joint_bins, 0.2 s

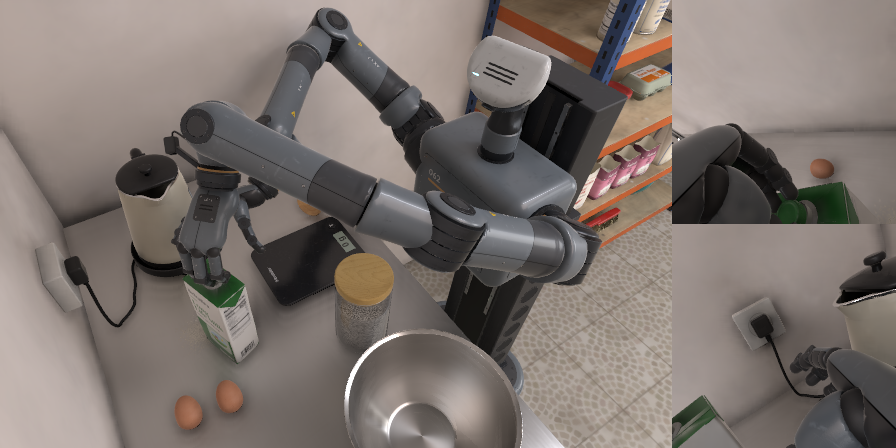R joints -47 129 61 118 -123 36 -34, 580 -132 155, 54 70 -47, 78 -62 -2, 96, tips 16 -31 111, 31 123 112, 6 125 113, -20 125 110. L joints 120 22 -79 43 -104 109 -96, 615 -41 228, -1 0 -100, -69 -72 0, 20, tips 18 -27 123, 25 -63 125, 6 -63 124, -14 -57 121. Torso joints 536. Camera 681 470 830, -34 -59 -73, -86 51 -1

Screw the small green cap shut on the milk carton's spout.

128 128 128 128 128 128 128 255 128 128 128 128 128 128 128 128 128 128 128 128 128 127 128 126 128 127 127 13 127 130 130 129 126 129 128 127 129 128 128 128 128
